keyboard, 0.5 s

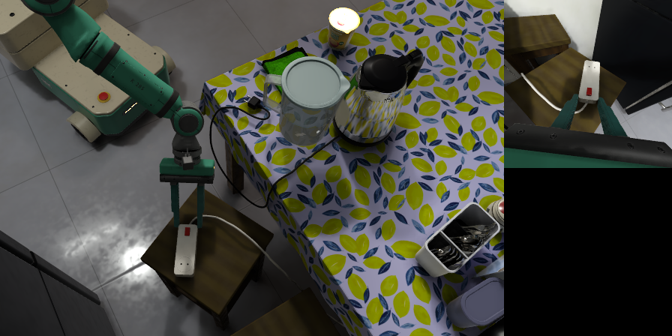R -137 1126 388, -2 74 -68, -100 0 3, 48. Camera 1622, 2 90 43, 100 -2 0

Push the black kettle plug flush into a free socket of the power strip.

> a1 w32 q4 x3
